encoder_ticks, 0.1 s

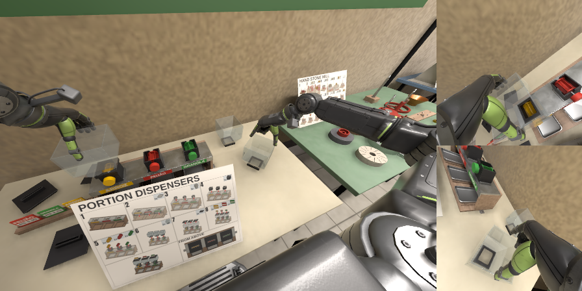R joints 86 82 -89 99 103 -52 -24, 468 -388 181, 0 0 -100, 81 59 0, 65, tips 15 -8 124, 15 102 125, 6 43 74, -10 40 66, -22 39 60. L joints 89 49 -66 105 66 -90 49, 529 217 321, -1 2 -100, -100 3 1, 96, tips 15 15 121, 21 -113 119, 4 -111 124, -13 -111 120, -29 -103 103. Torso joints 402. Base. Head -21 45. Camera 99 -31 614, 66 -26 -71, -37 -93 0
3021,2977,1034,3175,3222,1458,1771,65,15,-8,124,15,102,125,6,43,74,-10,40,66,-22,39,60,3057,2610,1300,3248,2797,1020,2606,96,15,15,121,21,-113,119,4,-111,124,-13,-111,120,-29,-103,103,402,0,0,2048,1804,2558

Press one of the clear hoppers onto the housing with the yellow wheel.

3021,2975,1034,3173,3222,1458,1771,65,16,-8,124,14,102,125,6,43,74,-10,40,66,-21,39,60,3049,2611,1298,3247,2792,1027,2604,96,12,0,124,22,-105,122,4,-100,126,-12,-102,122,-29,-103,103,402,0,0,2048,1804,2558
